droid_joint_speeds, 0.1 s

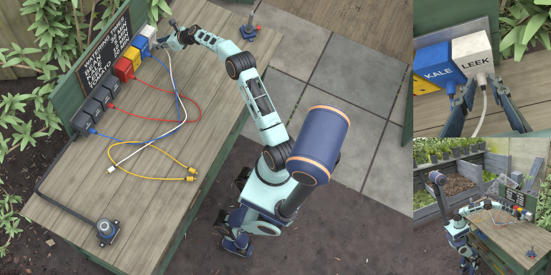R joints 37 67 5 57 52 26 -78, 773 -372 91, 72 -1 -69, -1 -100 0, 31. Torso joints 389. Base. Camera 65 707 1777, 15 -40 -90, -89 -46 6

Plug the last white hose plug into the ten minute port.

[0.05, -0.13, 0.06, 0.19, 0.02, -0.05, -0.08, 0.77, 0.001, 0.000, 0.000, 0.00]
